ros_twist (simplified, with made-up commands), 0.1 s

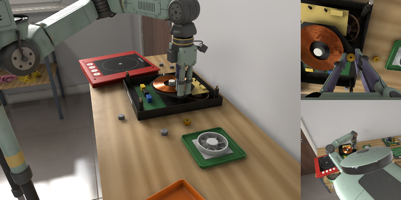R 593 -359 75, 0 0 -100, -38 -92 0, 22. Base. Camera 15 -794 441, 61 62 -50, 70 -72 -3

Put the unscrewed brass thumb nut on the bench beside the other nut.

twist: {linear: {x: 0.000, y: 0.000, z: 0.000}, angular: {x: 0.00, y: 0.00, z: 0.00}}
gripper: {position: 0.013}
cmd_vel: {linear: {x: 0.000, y: 0.000}, angular: {z: 0.00}}
